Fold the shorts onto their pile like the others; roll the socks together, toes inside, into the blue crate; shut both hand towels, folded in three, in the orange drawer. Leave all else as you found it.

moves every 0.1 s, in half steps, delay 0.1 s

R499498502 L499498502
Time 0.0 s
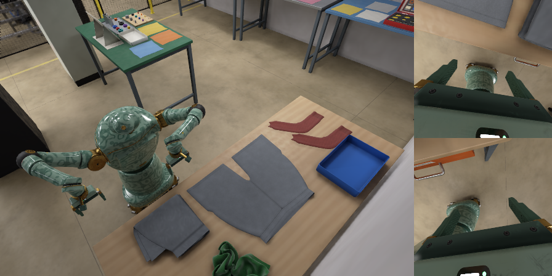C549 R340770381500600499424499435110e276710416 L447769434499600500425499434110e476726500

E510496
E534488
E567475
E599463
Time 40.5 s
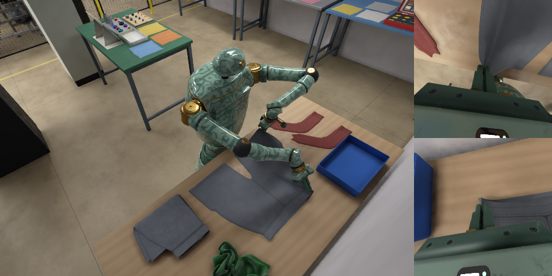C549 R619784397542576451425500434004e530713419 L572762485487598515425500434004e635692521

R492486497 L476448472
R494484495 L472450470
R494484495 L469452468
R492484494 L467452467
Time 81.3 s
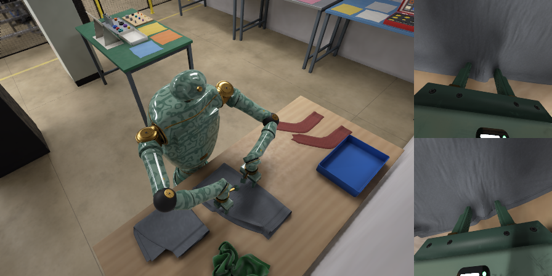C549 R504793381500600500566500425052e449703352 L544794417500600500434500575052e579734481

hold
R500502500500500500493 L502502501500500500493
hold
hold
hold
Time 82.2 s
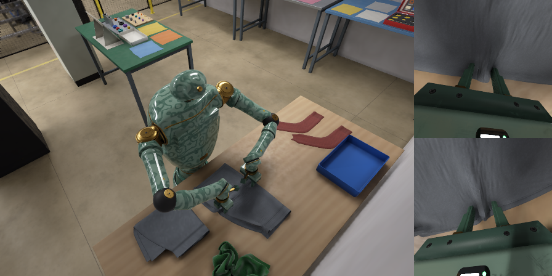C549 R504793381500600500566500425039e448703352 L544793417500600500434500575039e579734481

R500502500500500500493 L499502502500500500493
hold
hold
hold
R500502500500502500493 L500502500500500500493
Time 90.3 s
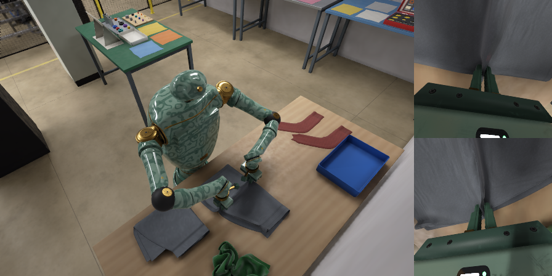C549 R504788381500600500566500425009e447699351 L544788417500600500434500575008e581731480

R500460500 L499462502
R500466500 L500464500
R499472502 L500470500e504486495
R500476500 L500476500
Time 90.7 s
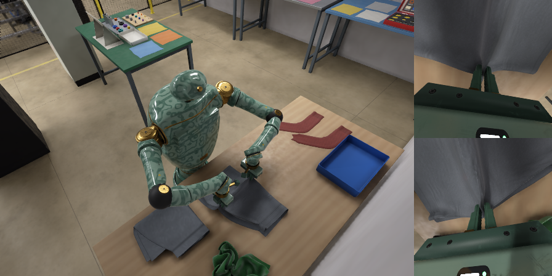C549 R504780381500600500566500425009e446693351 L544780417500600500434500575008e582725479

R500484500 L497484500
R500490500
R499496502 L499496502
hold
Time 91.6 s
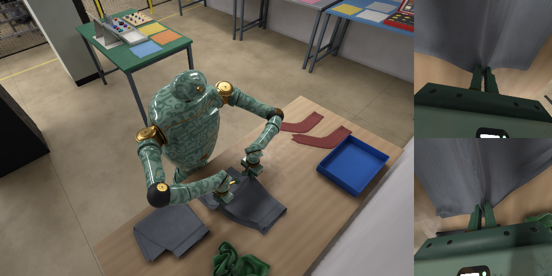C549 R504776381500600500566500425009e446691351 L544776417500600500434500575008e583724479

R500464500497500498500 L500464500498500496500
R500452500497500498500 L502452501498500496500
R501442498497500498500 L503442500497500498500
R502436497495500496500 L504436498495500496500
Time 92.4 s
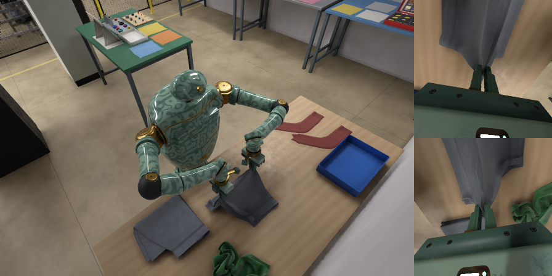C549 R505753380505600494566493425009e441677353 L546754416505600494434507575008e586708477

R505434494495500494500 L505436494494500495500
R507434490490500493500 L507434490491500491500
R512432487489500492500 L512432487490500490500
R517432483487500491500 L516430482488500489500
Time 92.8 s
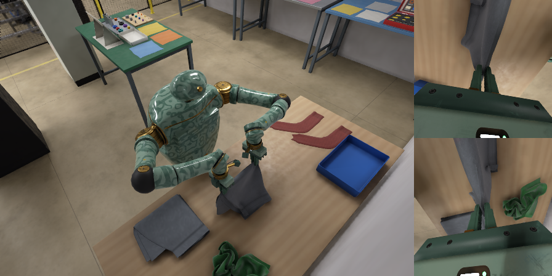C549 R506739378510599489565485426009e437669355 L547739414510599489435515575008e586698477

R520434480487500491500 L520434480488500489500
R522438476488500489500 L522438476488500489500
R524448473488500489500 L524448473488500489500
R527456470488500489500 L527456470488500489500e496494492
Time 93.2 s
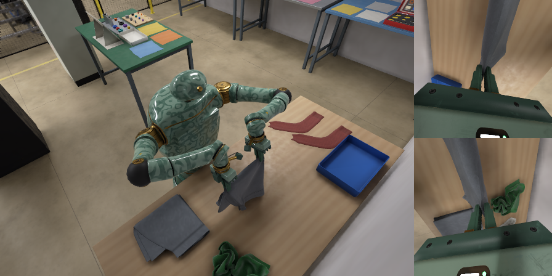C549 R511726373517597480564474427009e435662358 L551726410517597480437526573008e586689476

R531462464489500492500 L531462464489500492500e495500489
R536468457490500493500e511492505 L538468458490500493500e495500486
R538474458492500494500 L538474458493500493500e493500485
R534480460495500494500 L535480461495498494500e493506483
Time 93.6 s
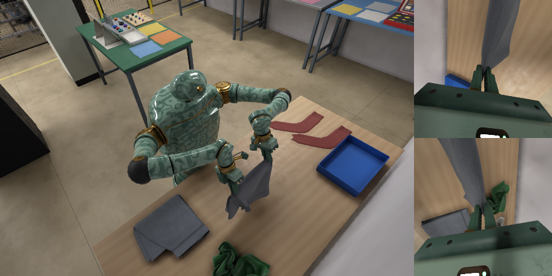C549 R518718365523594474562465430009e436660359 L559718401523594474438535571008e584688474

R527488470496500495500 L528486468494500495500e495510486
R519492477495500496500 L519492477495500496500
R510494490 L510496490
hold
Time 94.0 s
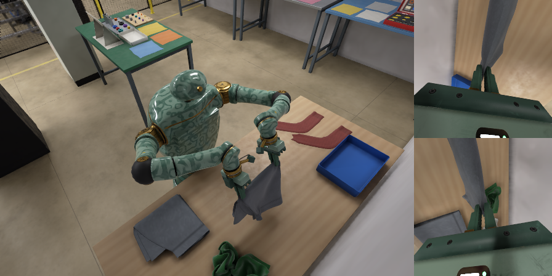C549 R523716359525592471561461431009e439661359 L564716395525592471439538570008e583689471

hold
hold
hold
hold
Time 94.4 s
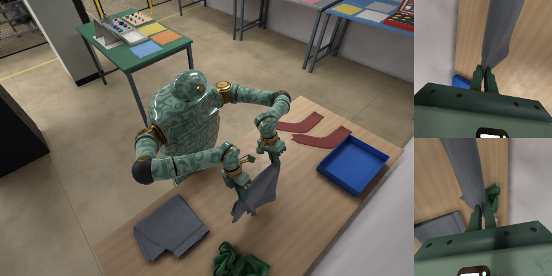C549 R524716359525592471561461431009e439661359 L564716395526592471439539569008e583689471

hold
hold
hold
hold
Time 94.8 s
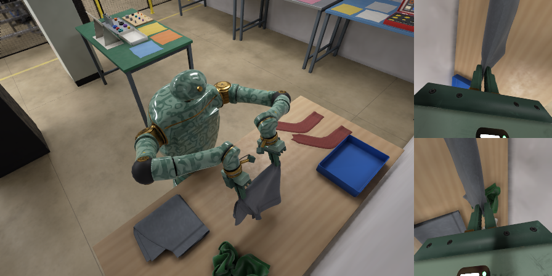C549 R524716359525592471561461431009e439661359 L564716395526592471439539569008e583689471

hold
hold
hold
hold
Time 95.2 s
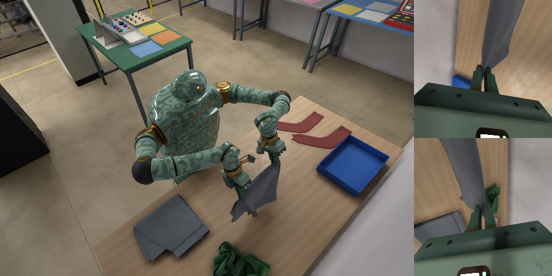C549 R524716359525592471561461431009e439661359 L564716395526592471439539569008e583689471

hold
hold
hold
hold
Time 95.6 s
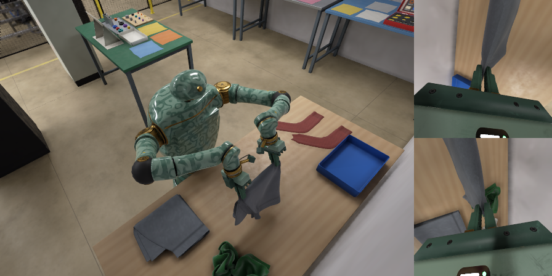C549 R524716359525592471561461431009e439661359 L564716395526592471439539569008e583689471

hold
hold
hold
hold
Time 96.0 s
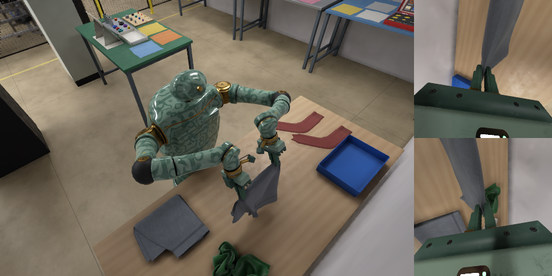C549 R524716359525592471561461431009e439661359 L564716395526592471439539569008e583689471

hold
hold
hold
hold
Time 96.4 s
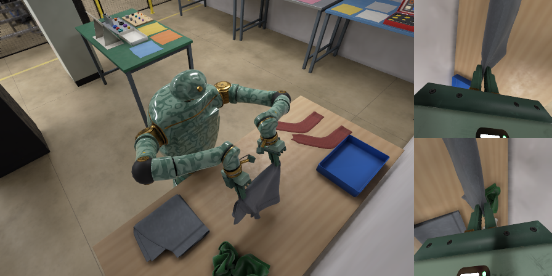C549 R524716359525592471561461431009e439661359 L564716395526592471439539569008e583689471

hold
B498497500
B496492500
B493487500
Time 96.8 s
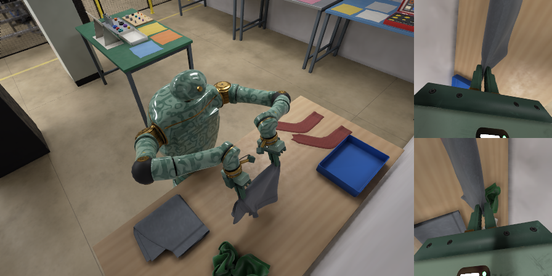C549 R523716359525592471561461431009e439661359 L564716395525592471439539569008e583689471

B490482500
B488477500
B486473500
B483469500
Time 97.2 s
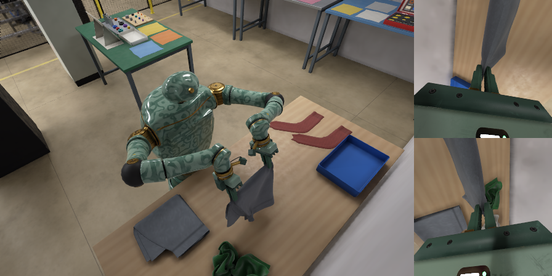C549 R513716356525592471561461431009e431661357 L554716392525592471439539569008e574689469

B481464500
B479461500
B478458500
B477456500
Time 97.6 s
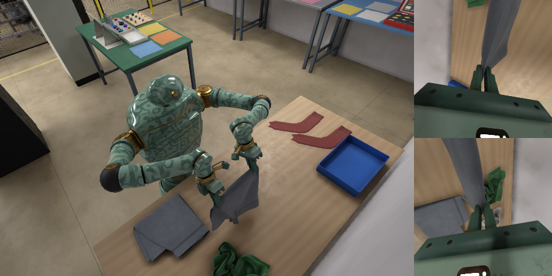C549 R496716352525592471561461431009e414661353 L537716388526592471439539569008e558689465

B476454501
B475453501
B474452500
B474452500
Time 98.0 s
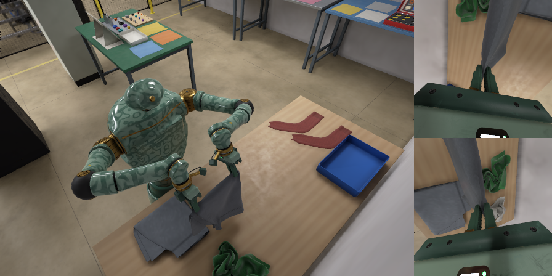C549 R474716347525592471561461431009e393661348 L515716383526592471439539569008e536689460

B474452500
L499498502 B475453500
B476454500
B477457500
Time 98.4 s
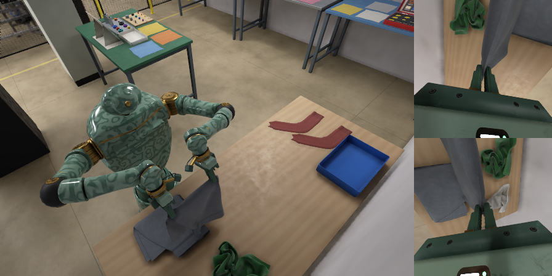C549 R451716341526592471561461431009e370661343 L492716378526592471439539569008e513689455

R500498500 B478460500
B480462500
B482466500
B484470500
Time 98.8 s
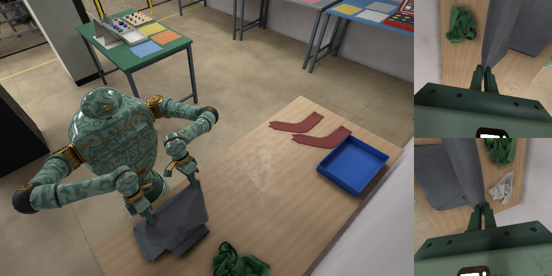C549 R432716337526592471561461431009e350661338 L473716373526592471439539569008e494689450

B486474500
B489479501
B492484500
B494489500
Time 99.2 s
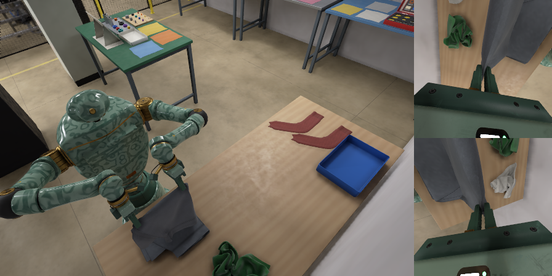C549 R421716334526592471561461431009e338661335 L461716371526592471439539569008e481689447

B497494500
hold
hold
hold
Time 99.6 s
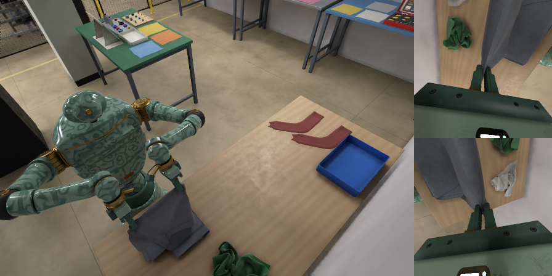C549 R418716333526592471561461431009e334661334 L459716370526592471439539569008e478689446

hold
hold
hold
hold
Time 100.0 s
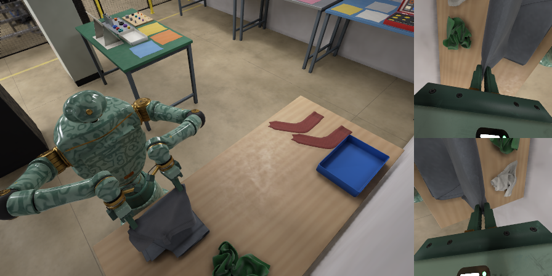C549 R418716333526592471561461431009e334661334 L459716370526592471439539569008e478689446

hold
hold
hold
hold
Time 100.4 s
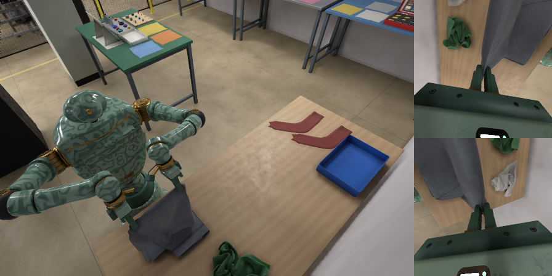C549 R418716333526592471561461431009e334661334 L459716370526592471439539569008e478689446

hold
hold
hold
hold
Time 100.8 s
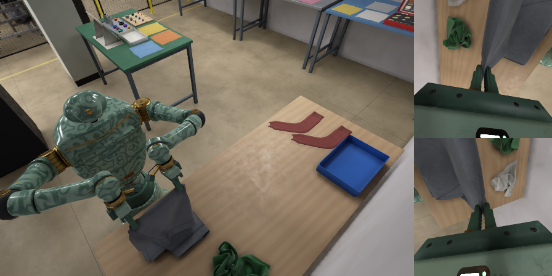C549 R418716333526592471561461431009e334661334 L459716370526592471439539569008e478689446

hold
hold
hold
hold
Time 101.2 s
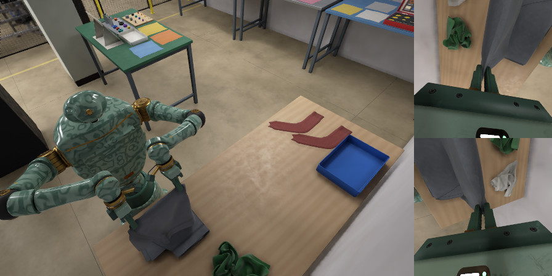C549 R418716333526592471561461431009e334661334 L459716370526592471439539569008e478689446

hold
hold
hold
L500498500
R504498498 L505498496
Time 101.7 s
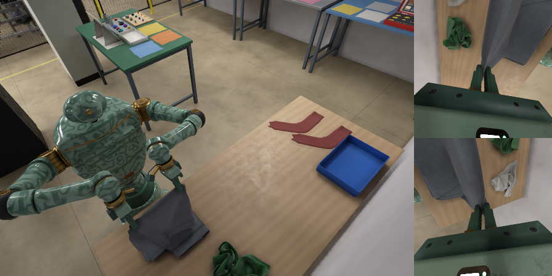C549 R418716333526592471561461431009e334661334 L459716370526592471439539569008e478689446

R509498491 L510498490
R516500485 L519500481
R521500481498502499500 L525500476500502497500
R526500474500502497500 L531500471
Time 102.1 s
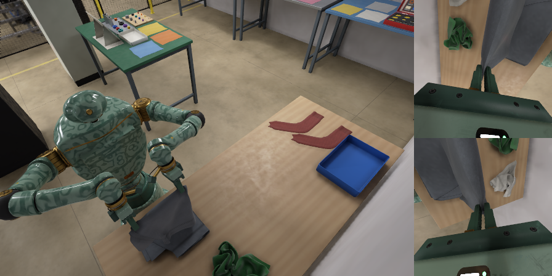C549 R420716332525592471561461431009e336662334 L461716367526592471439539569008e477690445

R527500473500502497500 L534500468498502499500
R528502471 L532500466498502499500
R528502471498502496500 L532502466498502496500
R528502471 L531504468
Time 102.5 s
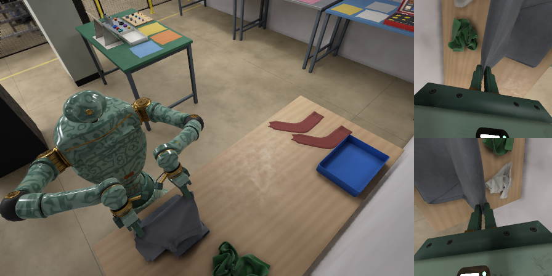C549 R427717325526592470560461430009e341665334 L469717360526592471440539570008e475693441

R527504470 L529504467
R528510468498502499500 L530508465497502498500
R529514467497502498500 L529516464
R526522467495500496500 L526524467495500496500
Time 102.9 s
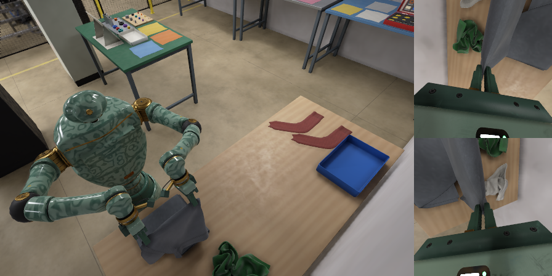C549 R433719319527591470558460429009e346669334 L475718353527591470442541571008e472695436

R523530472496498495500 L523530472
R512536484495500494500 L511534485495500494500
R501538498494500495500 L500538497493500492500
R493540510494500495500 L493540510492500494500
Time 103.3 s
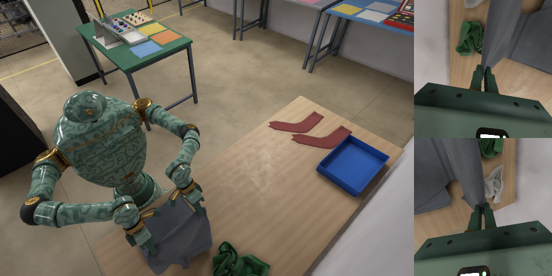C549 R438725312529590467557456431008e350674333 L480725347529590467443543570008e470700433

R488540513495500494500e483506490 L489540515494500495500
R484540518495500494500 L484538518494500495500e512538524
R479534522495500496500 L479534522495500496500
R477532528497500498500 L477532528497500498500
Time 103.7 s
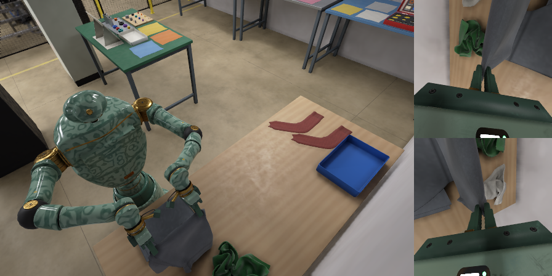C549 R436734315533587463555451432008e346677331 L478734349533587463445549567008e473708438

R475530531497500498500 L475532531497500498500
R475530531495500496500 L475530531495500496500
R477530528495500496500 L477530528495500496500
R477532528496500495500 L477532528495500496500
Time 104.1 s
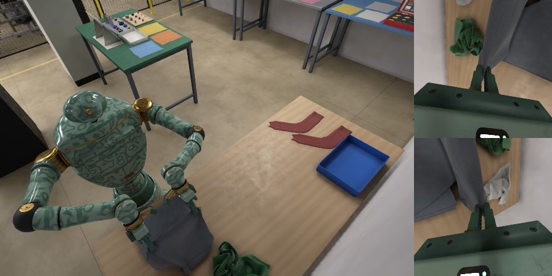C549 R431741321535585460554447434008e343678330 L473741355535585460446553566007e476714444

R477532528496500495500 L477532528496500495500
R477532528495500496500 L477530528496500495500
R476530527495500496500 L477530528495500496500
R476530527495500496500 L477530528495500496500
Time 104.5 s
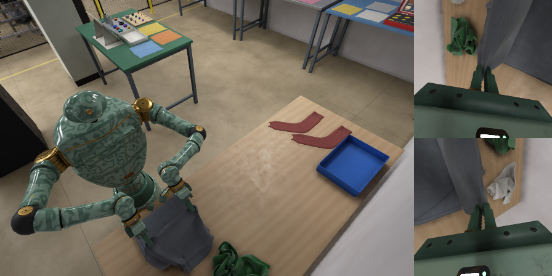C549 R426749327537583458552444436008e341680328 L469749361538582458448557564007e477719449

R477530528495500496500 L477530528495500496500
R477530528495500496500 L477528528495500496500
R477528528495500496500 L477528528495500496500
R477528528496500495500 L477528528496500495500
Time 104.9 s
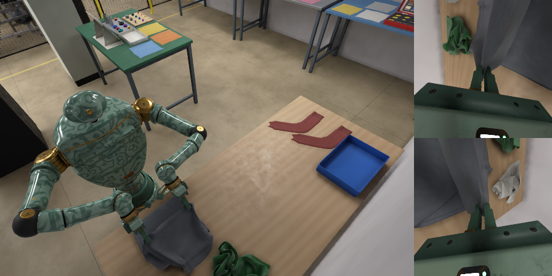C549 R421755332539580455550440438008e341683327 L464755367540580454449560562007e478724454

R477530528495498494500 L477530528496500495500
R477530528494498495500 L476530530495500496500
R476528530495500496500 L476528530495500496500
R478528531494500495500 L476528530494500495500
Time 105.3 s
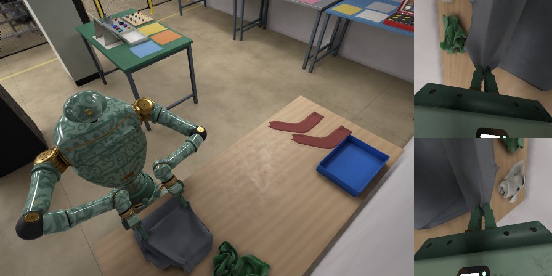C549 R417762338543577452548436441008e341688327 L459762373542577452452564560007e477729458

R476530530494500495500e516520502 L477528528495500494500
R477528528495500494500 L477528528495500494500
R477528528495500494500 L476528530494500495500
R476528530494500495500 L476528530494500495500
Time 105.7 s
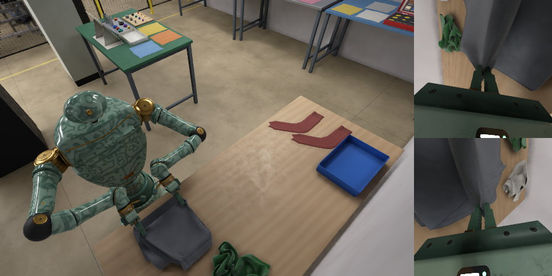C549 R412769345546573449546431443008e344693327 L454768379545573449454568557007e476734462

R475528531494500495500 L476528530494500495500
R476526530495500494500 L476526530495500494500
R476526530494500495500e505550504 L475524531495500494500
R475524531494500495500e496566505 L473524530494500495500
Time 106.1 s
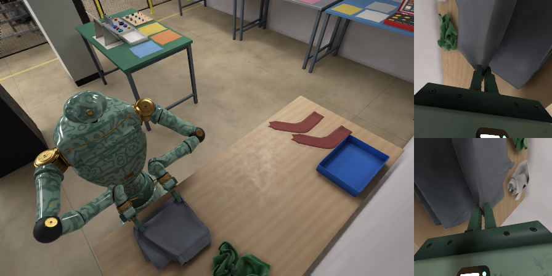C549 R407775351548569446543427446008e347701328 L449775385548569445457573554007e474740467

R474522533494500495500 L475524531494500495500
R476520530495500494500 L476520530494500495500
R481516526495500494500 L478514526495500496500
R485512521 L483510520497500498500
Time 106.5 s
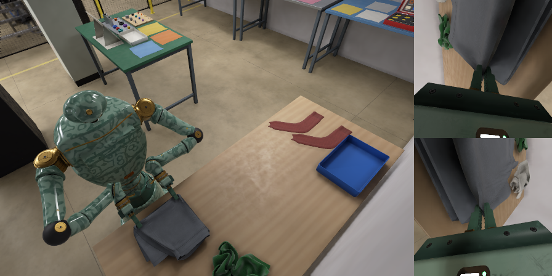C549 R402780357551564442540423450008e347713329 L444780391550564442460577550007e471745471

R487508515498500499500 L488508513498500496500
L494504508
L498500503500500500500
hold
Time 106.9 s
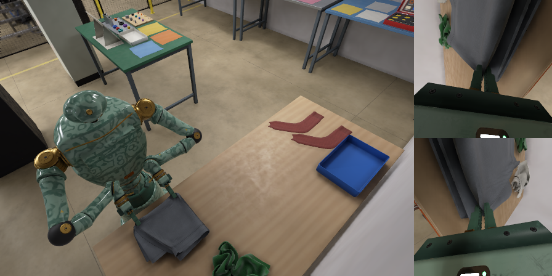C549 R399782360552562441538422451008e347718331 L441782394552562441462578549007e469748473

R499500502
hold
R499500502498500499500 L499500502498500499500
R498500503497500498500 L498500503
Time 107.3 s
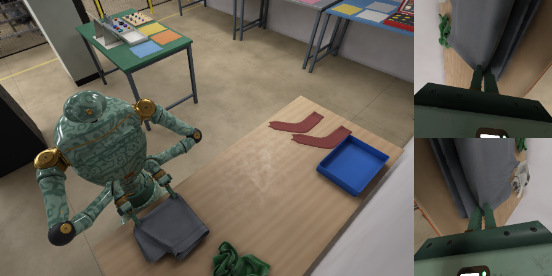C549 R399782360552562441538422451008e347718331 L442782394552562441461578549007e469747473

R496500505497500498500 L496500505497500498500
R496500505495498496500 L496500505495500496500
R495500506494498495500 L495500506494500495500
R494500508495500494500 L494502508494500495500
